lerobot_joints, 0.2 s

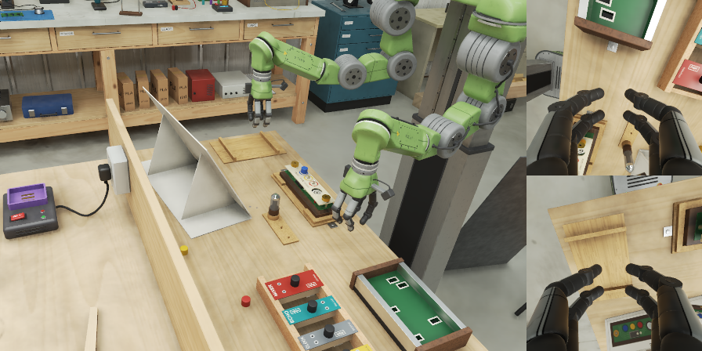R joints 12 -20 87 45 122 145 28, 476 -287 127, 0 0 -100, 14 99 0, 33, tips 18 -24 146, 18 24 147, -18 24 147, -18 -24 147. L joints 13 -20 82 52 62 -150 -116, 470 281 127, 0 0 -100, 96 26 0, 28, tips 18 22 146, 18 -22 147, -18 -22 147, -18 22 147. Torso joints 756. Base. Camera 1104 1005 837, -39 -75 -54, -91 41 8
{"right_j1.pos": 12.3, "right_j2.pos": -20.3, "right_j3.pos": 86.8, "right_j4.pos": 45.0, "right_j5.pos": 122.0, "right_j6.pos": 145.3, "right_j7.pos": 27.9, "right_grip.pos": 26, "right_thumb_x.pos": 18.4, "right_thumb_y.pos": -24.5, "right_thumb_z.pos": 146.5, "right_index_x.pos": 18.4, "right_index_y.pos": 24.3, "right_index_z.pos": 146.5, "right_middle_x.pos": -18.4, "right_middle_y.pos": 24.0, "right_middle_z.pos": 146.8, "right_ring_x.pos": -18.4, "right_ring_y.pos": -24.2, "right_ring_z.pos": 147.0, "left_j1.pos": 12.7, "left_j2.pos": -20.3, "left_j3.pos": 82.3, "left_j4.pos": 51.6, "left_j5.pos": 62.0, "left_j6.pos": -149.9, "left_j7.pos": -115.5, "left_grip.pos": 22, "left_thumb_x.pos": 18.4, "left_thumb_y.pos": 21.9, "left_thumb_z.pos": 146.3, "left_index_x.pos": 18.4, "left_index_y.pos": -22.1, "left_index_z.pos": 146.6, "left_middle_x.pos": -18.4, "left_middle_y.pos": -22.0, "left_middle_z.pos": 146.7, "left_ring_x.pos": -18.4, "left_ring_y.pos": 21.9, "left_ring_z.pos": 147.0, "t1.pos": 756.1, "forward.pos": 0.0, "left.pos": 0.0, "turn_left.pos": 0.0}

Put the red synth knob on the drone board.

{"right_j1.pos": 11.5, "right_j2.pos": -19.5, "right_j3.pos": 86.3, "right_j4.pos": 44.5, "right_j5.pos": 121.7, "right_j6.pos": 145.3, "right_j7.pos": 28.5, "right_grip.pos": 26, "right_thumb_x.pos": 18.4, "right_thumb_y.pos": -24.8, "right_thumb_z.pos": 146.3, "right_index_x.pos": 18.4, "right_index_y.pos": 24.2, "right_index_z.pos": 147.3, "right_middle_x.pos": -18.4, "right_middle_y.pos": 23.8, "right_middle_z.pos": 146.9, "right_ring_x.pos": -18.4, "right_ring_y.pos": -23.4, "right_ring_z.pos": 147.1, "left_j1.pos": 13.2, "left_j2.pos": -18.9, "left_j3.pos": 81.2, "left_j4.pos": 51.0, "left_j5.pos": 61.9, "left_j6.pos": -149.6, "left_j7.pos": -116.2, "left_grip.pos": 22, "left_thumb_x.pos": 18.4, "left_thumb_y.pos": 22.7, "left_thumb_z.pos": 146.6, "left_index_x.pos": 18.4, "left_index_y.pos": -22.2, "left_index_z.pos": 146.5, "left_middle_x.pos": -18.4, "left_middle_y.pos": -22.1, "left_middle_z.pos": 146.7, "left_ring_x.pos": -18.4, "left_ring_y.pos": 22.0, "left_ring_z.pos": 146.9, "t1.pos": 756.1, "forward.pos": 24.1, "left.pos": 22.5, "turn_left.pos": 0.0}
